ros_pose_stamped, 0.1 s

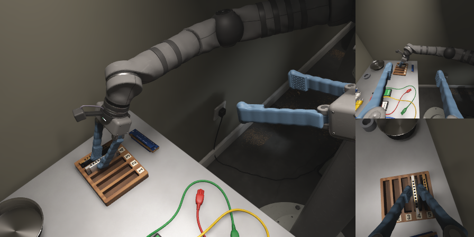R 761 -14 40, 36 27 -89, 60 -80 0, 17. L 404 144 415, 60 -67 -44, -78 -61 -13, 124. Camera 581 521 805, -4 -66 -75, -100 7 -1
right_pose: {position: {x: 0.7610, y: -0.0143, z: 0.0398}, orientation: {x: -0.923, y: -0.308, z: -0.221, w: 0.074}}
right_gripper: {position: 0.0175}
left_pose: {position: {x: 0.4043, y: 0.1441, z: 0.4152}, orientation: {x: 0.748, y: -0.401, z: 0.497, w: 0.179}}
left_gripper: {position: 0.1240}

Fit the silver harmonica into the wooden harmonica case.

right_pose: {position: {x: 0.7611, y: -0.0147, z: 0.0382}, orientation: {x: -0.923, y: -0.307, z: -0.219, w: 0.074}}
right_gripper: {position: 0.0098}
left_pose: {position: {x: 0.4043, y: 0.1441, z: 0.4153}, orientation: {x: 0.748, y: -0.402, z: 0.497, w: 0.180}}
